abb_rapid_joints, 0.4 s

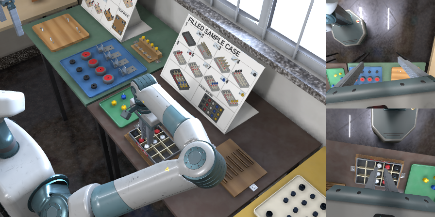R joints 126 39 -103 122 -62 84 -94, 462 -158 57, 0 0 -100, 14 99 0, 24. L joints 14 135 6 98 138 -102 10, 352 504 276, 0 0 -100, 0 100 0, 128. Torso joints 379. Base. Camera -54 -776 1093, 47 49 -74, 71 -70 -1
T_ROB_R: MoveAbsJ [125.6,38.7,-103.5,121.6,-61.7,84.2,-93.9], vmax, fine, tool0;
T_ROB_R: g_MoveTo 23.6;
T_ROB_L: MoveAbsJ [14.1,135.5,5.7,97.9,138.2,-102.2,9.8], vmax, fine, tool0;
T_ROB_L: g_MoveTo 128.0;
Set_torso [379.4];
Set_base [0.0,0.0,0.0];

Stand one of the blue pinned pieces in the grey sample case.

T_ROB_R: MoveAbsJ [123.0,27.6,-103.7,105.3,-61.3,85.1,-99.0], vmax, fine, tool0;
T_ROB_L: MoveAbsJ [14.0,135.5,5.7,97.7,138.2,-102.3,9.8], vmax, fine, tool0;
Set_torso [378.4];
Set_base [0.0,0.1,0.0];
